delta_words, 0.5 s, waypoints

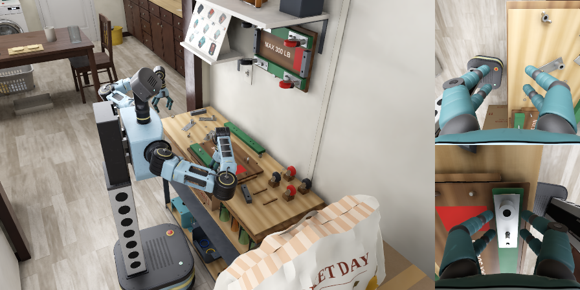R 26 1064 1320, 0 100 0, -87 0 -50, 44, tips 19 -30 131, 19 30 131, -19 30 131, -19 -30 130. L -322 968 1802, 0 100 -1, 87 0 49, 56, tips 19 36 131, 19 -36 131, -19 -36 131, -19 36 131. Base. Camera 1129, 0 57 82, 100 -1 0

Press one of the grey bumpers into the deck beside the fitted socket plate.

R right 2 up 32 near 2 tipaway 0 close 9t500503500i500497500m500497500r500503501 L right 0 open 1i500499500m500500500r500500500 B500500500
